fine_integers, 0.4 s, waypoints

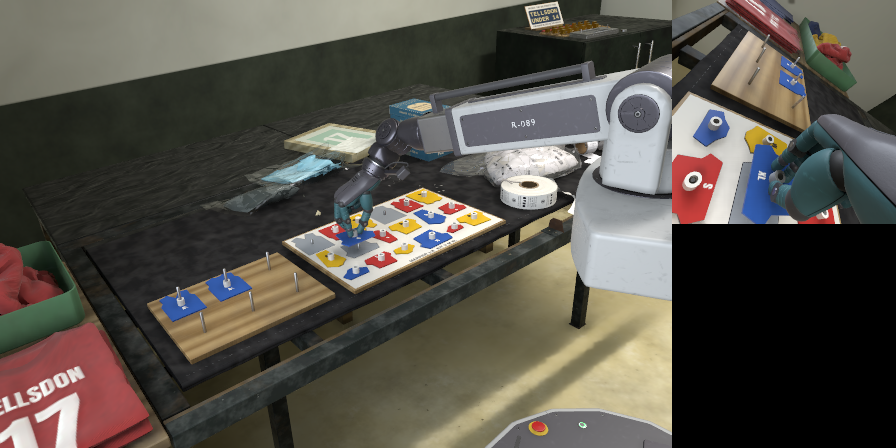R 619 -68 65, 1 0 -100, 74 67 1, 7, tips 15 37 122, 24 60 122, 6 58 123, -8 29 66, -17 31 59. Base. Camera 84 985 662, 43 -79 -44, -89 -45 -8
61906,-6842,6456,12800,28661,104,669,1482,3733,12205,2355,6048,12248,591,5756,12310,-770,2908,6602,-1671,3097,5859,0,0,0

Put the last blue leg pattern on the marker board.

61622,-7965,5565,12805,28677,-34,0,1440,4406,11988,2327,5876,12252,551,5270,12133,-800,2914,6477,-1593,3108,5942,11,-8,4
